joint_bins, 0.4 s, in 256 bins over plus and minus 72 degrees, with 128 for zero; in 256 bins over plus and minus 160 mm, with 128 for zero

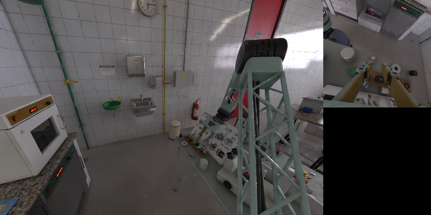R joints 41 40 102 33 58 17, 656 -341 105, 12 51 -85, 97 10 20, 38. Torso joints 65. Base. Camera 68 179 713, 88 -30 -37, -32 -95 0

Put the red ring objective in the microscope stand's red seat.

124 138 109 110 151 142 56 128 128 128 128
